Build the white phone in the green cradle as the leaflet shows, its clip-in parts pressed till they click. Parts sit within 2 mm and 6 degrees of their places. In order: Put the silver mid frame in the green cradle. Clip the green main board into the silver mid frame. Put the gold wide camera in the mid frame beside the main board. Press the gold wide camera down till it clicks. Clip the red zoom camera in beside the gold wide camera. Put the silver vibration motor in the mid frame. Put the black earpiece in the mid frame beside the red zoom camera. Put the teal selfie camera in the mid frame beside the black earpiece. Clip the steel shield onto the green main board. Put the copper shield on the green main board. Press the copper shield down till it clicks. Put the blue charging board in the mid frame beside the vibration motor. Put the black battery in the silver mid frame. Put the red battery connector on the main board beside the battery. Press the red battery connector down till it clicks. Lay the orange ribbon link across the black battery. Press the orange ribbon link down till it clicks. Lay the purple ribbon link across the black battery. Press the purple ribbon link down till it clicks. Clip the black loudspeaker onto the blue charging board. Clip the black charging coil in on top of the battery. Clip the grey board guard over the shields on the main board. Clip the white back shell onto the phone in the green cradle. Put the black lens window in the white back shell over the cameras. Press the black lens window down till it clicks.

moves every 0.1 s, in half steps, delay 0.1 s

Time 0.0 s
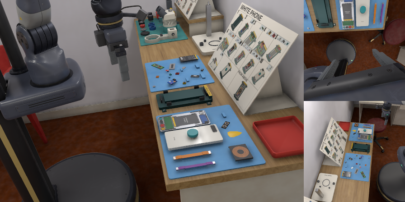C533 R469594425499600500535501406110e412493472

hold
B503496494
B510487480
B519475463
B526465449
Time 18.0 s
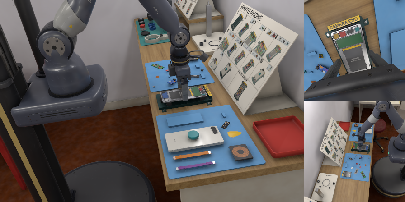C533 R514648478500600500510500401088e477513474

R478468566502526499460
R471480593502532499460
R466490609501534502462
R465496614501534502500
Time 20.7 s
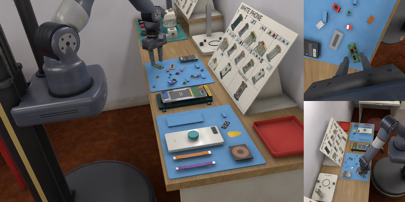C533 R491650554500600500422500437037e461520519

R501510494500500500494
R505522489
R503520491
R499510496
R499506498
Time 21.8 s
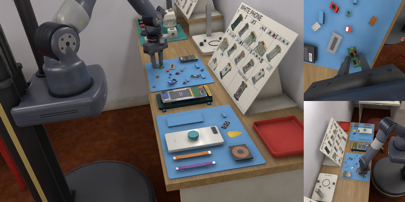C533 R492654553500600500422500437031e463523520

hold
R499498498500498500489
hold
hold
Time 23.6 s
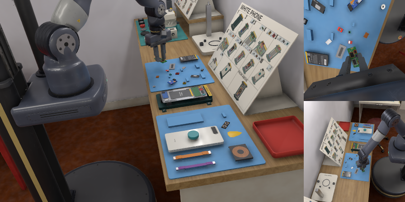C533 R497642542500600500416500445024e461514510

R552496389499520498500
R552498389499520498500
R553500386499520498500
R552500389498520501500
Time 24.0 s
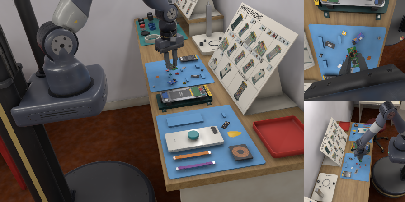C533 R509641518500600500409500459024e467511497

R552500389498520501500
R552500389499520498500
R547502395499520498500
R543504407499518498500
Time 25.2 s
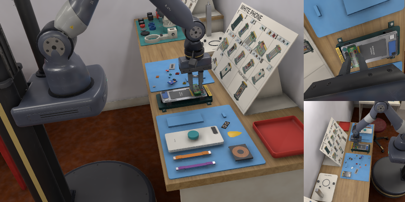C533 R527646478500600500401500489024e481516474

hold
hold
hold
R498498501
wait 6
R501502497
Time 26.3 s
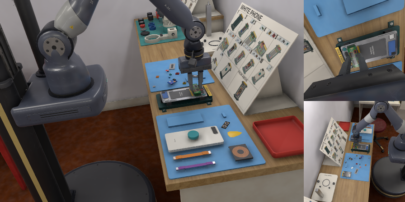C533 R527646478500600500401500489024e481516474

R501504494
R499506496
R499506498
R498506501
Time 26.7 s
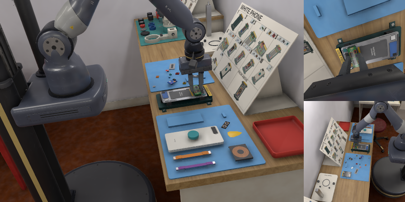C533 R528647478500600500401500489024e481517474

R498506501
R497508499
R500510500
R500512500
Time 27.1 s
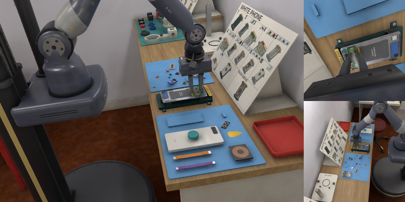C533 R527648478500600500401500489024e482518474

R500514500
hold
hold
R498506501
R498502501
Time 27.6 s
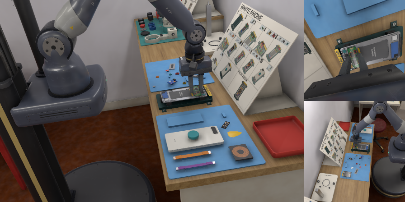C533 R527649478500600500401499489024e483518474

R498500501
hold
hold
R500500500502498499510
R500500500502498499505
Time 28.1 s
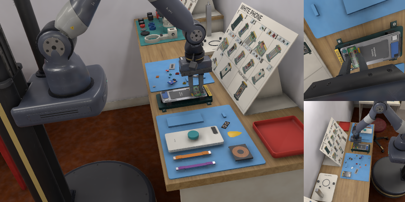C533 R527649478500600500401500489024e482518474

hold
hold
R497496499
R497484499
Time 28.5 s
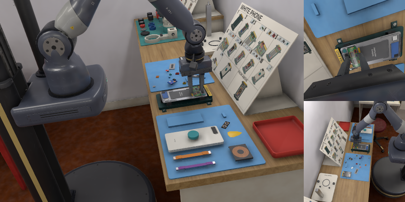C533 R528649478500600500401500488029e482518474

R496472508499494498500
R490466521500482500500
R483470546500460500505
R474480571500434500500
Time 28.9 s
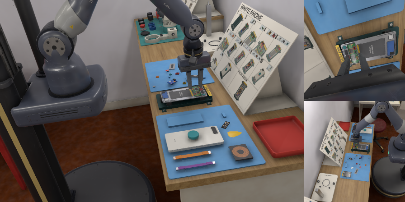C533 R527645479500600500401500485029e479515475

R468492588500418500500
R466506589500414500500
R471520578500414500500
R476534558500412500500
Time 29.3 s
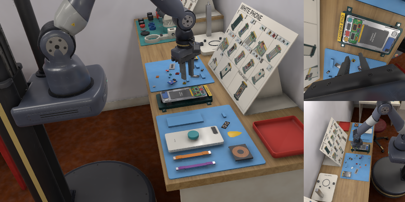C533 R521642497500600500426500432030e475513484

R487536533500426500500
R495528511500450500500
R498518501502474499500
R499510498503490501500
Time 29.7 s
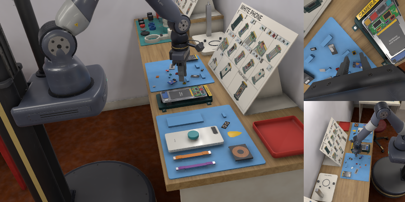C533 R518649506500600499472499404034e477517491

hold
R501500497500500500500
hold
hold
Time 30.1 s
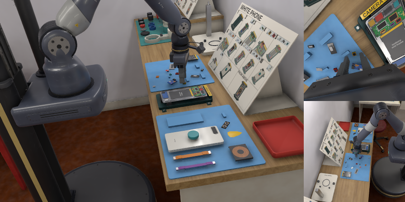C533 R518651506500600500476500403034e478518491

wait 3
R497502499500500500482
R494506499
R496510498
R499512498
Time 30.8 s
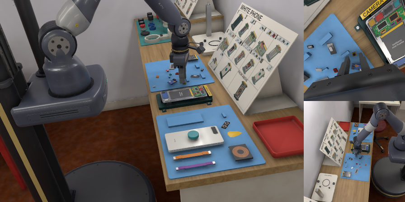C533 R517651506500600500476500403029e478518491

R499510498
R497508499
hold
hold
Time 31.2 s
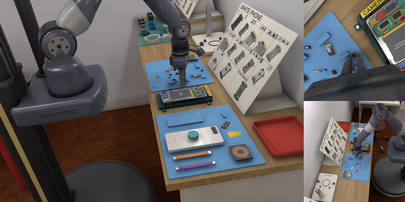C533 R517654506500600500476500403016e480520492

R499498498500500500492
hold
hold
hold
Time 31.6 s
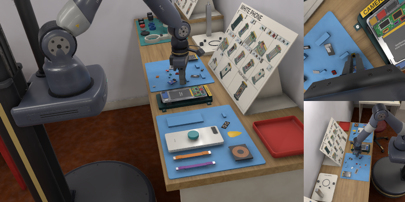C533 R517654506500600500476500403011e480520492

hold
R500498500500500500497
R499498498500500500497
R499498498500500500504
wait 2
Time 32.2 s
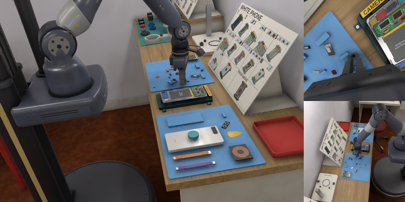C533 R517654506500600500476500403011e480520492

hold
R499488498
R499476498502502499500
R498462497500512500500
R503452491500528500500
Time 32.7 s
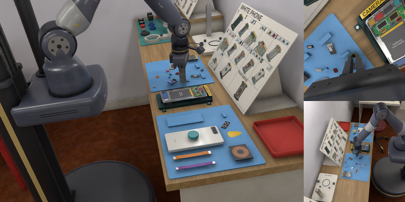C533 R517650506500600500474500403011e478518491

R521452474500552500500
R538462452500576500500
R547478438500584500500
R551494433500588500500
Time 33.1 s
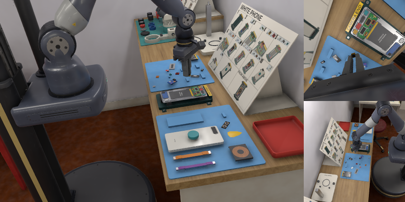C533 R523641499500600500435500424011e475513486

R543510443500588500500
R532518458502584499500
R516518477502562499500
R506514491500538500500
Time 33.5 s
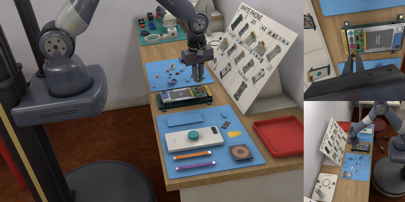C533 R532644488500600501403500477011e480517479

R501510497500518500500
hold
R497500499
hold
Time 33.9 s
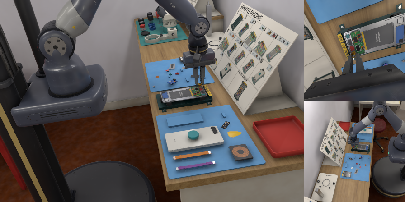C533 R532646488500600501401500489011e482519479

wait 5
R499504498
R499510498
R499510498
R499508498
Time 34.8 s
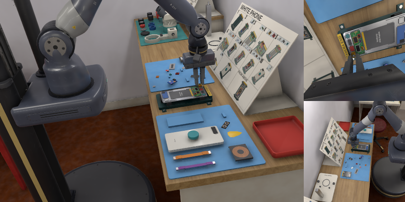C533 R532647488500600501401500489011e483519479

R499508498
R497508499
R498508501
R498512501
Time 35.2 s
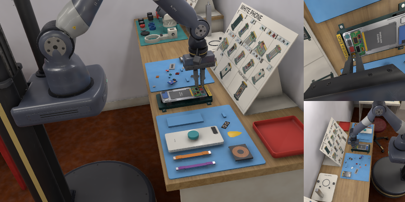C533 R532648488500600500401500489011e483520479

R497512499500500500500
R497510499
R497506499
R497502499
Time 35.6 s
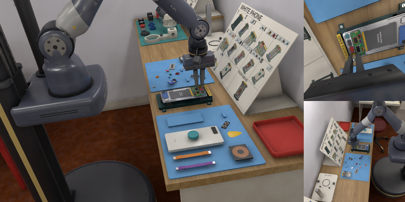C533 R532648488500600500401500489011e484520479

hold
hold
R497502499500500500510
R499502498500500500505
R497502499
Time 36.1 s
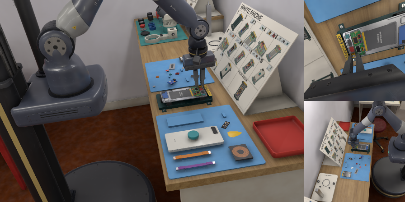C533 R532648488500600500401500489013e483520479

hold
R499496498
R498486497
R498484494
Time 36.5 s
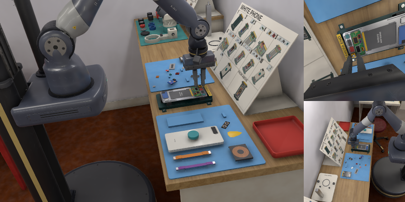C533 R532648488500600500401500489016e483520479

R499490491
R500498490
hold
hold
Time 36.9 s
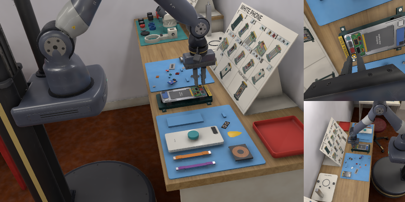C533 R532646486500600500401500489016e482519478

R498498501500500500484
hold
hold
hold
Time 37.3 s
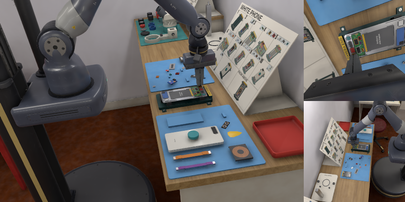C533 R532646486500600500401500489000e482519478

R499500498
R499504498
R499506498
R497508499
R497510499
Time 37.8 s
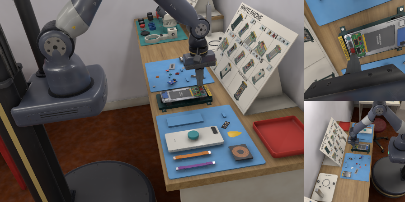C533 R532647486500600500401500489000e483519478

R497512499
R497514499
R499514498
R499512498
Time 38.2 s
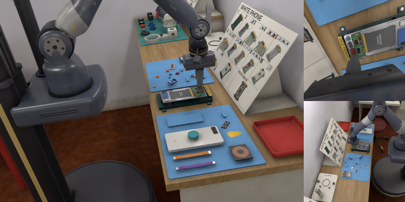C533 R532647486500600500401500489000e483520478

R497508499
R497502499
hold
hold
R497490499
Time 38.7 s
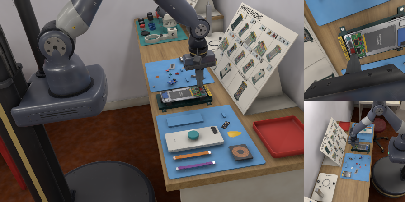C533 R532647486500600500401500489000e483520478

R497480502500498500500
R491472518500490500500
R481472540500478500534
R468480566500458500500
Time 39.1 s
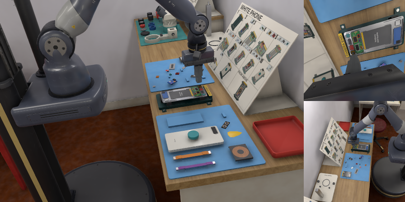C533 R531643489500600500401500484000e481517479

R458488587500440500500
R457494596500432500500
R455498597500432500500
R453504598500432500500
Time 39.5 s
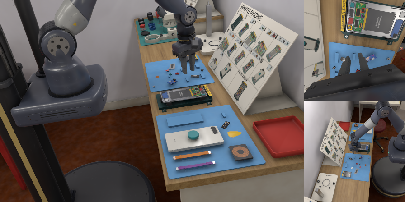C533 R522641508500600499418500442031e475514488

R455510594502432499500
R465524575502432499500
R473536555500436500500
R486536529501452502500
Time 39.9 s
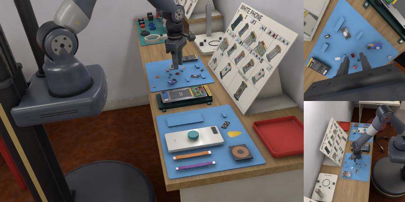C533 R514645526501600500458500409034e472516500

R495528511501468502500
R500516500
R499508498502496499500
hold
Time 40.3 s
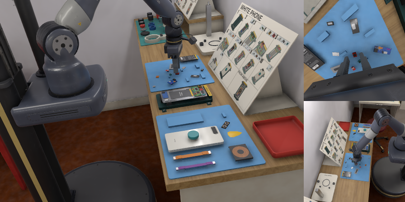C533 R513650529500600500477500403034e474520504

hold
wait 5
R501502497500500500484
R499506496
R499510496
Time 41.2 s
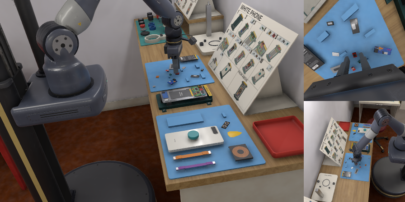C533 R513651529500600500477500403028e474521504

R499510498
R499510498
R499508498
hold
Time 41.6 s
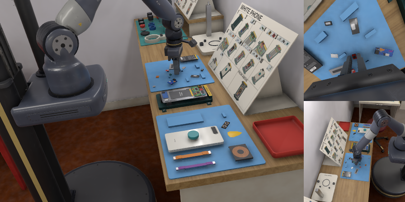C533 R513653529500600500477500403018e475522505

hold
R499496498500500500490
hold
hold
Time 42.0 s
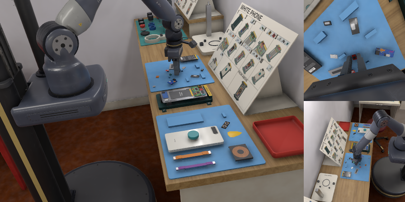C533 R513654529500600500477500403015e475522505

hold
hold
R499500498500500500497
R499500498500500500497
R499498498500500500504
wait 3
R499488498
R499476498500502500500
R503460491500510500500
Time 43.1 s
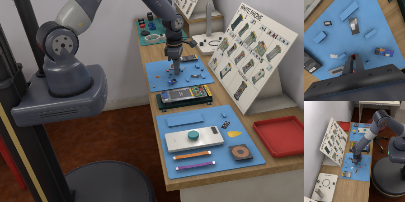C533 R513653529500600500477500403011e475522505

R507450475500522500500
R520452445500540500500
R534462411500560500500
R545480389500568500500
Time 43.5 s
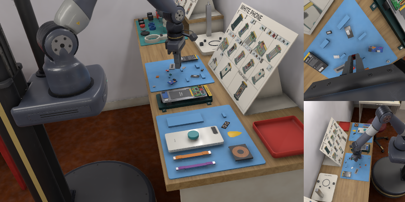C533 R516643523500600500460500408011e472516499

R548492379500570500500
R548498379500570500500
R545502389500570500500
R539508405500570500500
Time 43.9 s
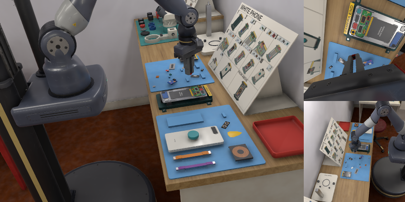C533 R525641499500600500420500440011e476514485

R530512424499566498500
R517516454497548499500
R509518477499530498500
R502514492500514500500
